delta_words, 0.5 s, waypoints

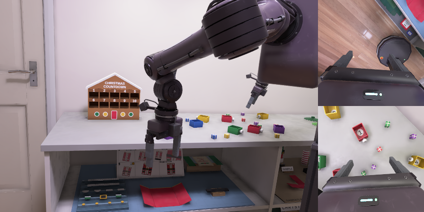R 568 246 1450, -24 94 24, 55 -7 83, 110. L 31 300 705, 0 100 0, 67 0 74, 110. Base. Camera 372, 1 20 98, 100 -6 0

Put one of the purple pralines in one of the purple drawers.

R right 45 up 1 near 23 tipnear 4 ccw 2 tipleft 1 L right 0
